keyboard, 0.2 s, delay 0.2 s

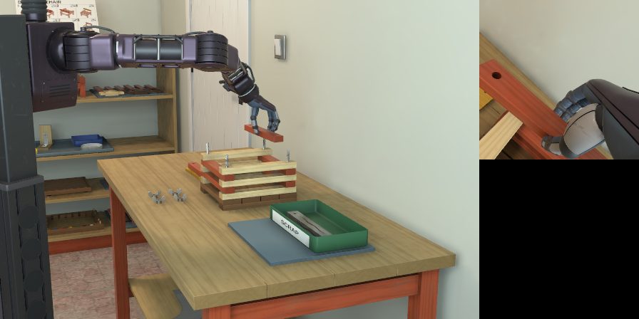R 69 357 1930, 0 100 1, 92 0 40, 25, tips 13 20 105, 18 58 105, 3 58 105, -10 58 102, -23 55 92. Base. Camera 544, 0 23 97, 100 1 0

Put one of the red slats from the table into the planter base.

> d7 f4 s8 x15 thumb 1 0 0
